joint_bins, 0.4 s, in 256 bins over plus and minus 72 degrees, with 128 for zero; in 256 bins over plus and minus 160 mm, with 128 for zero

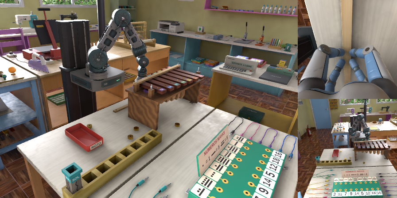R joints 32 -89 26 134 0 21 103, 354 145 22, 0 0 -100, 69 -73 0, 25, tips 0 -23 156, 21 0 156, 0 21 155, -22 0 156. Torso joints 566. Base. Camera 1201 -846 642, -56 71 -44, 77 63 5

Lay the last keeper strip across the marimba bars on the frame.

128 128 116 129 128 139 128 16 128 128 128 127 128 127 128 127 127 128 128 128 128 128 128 128
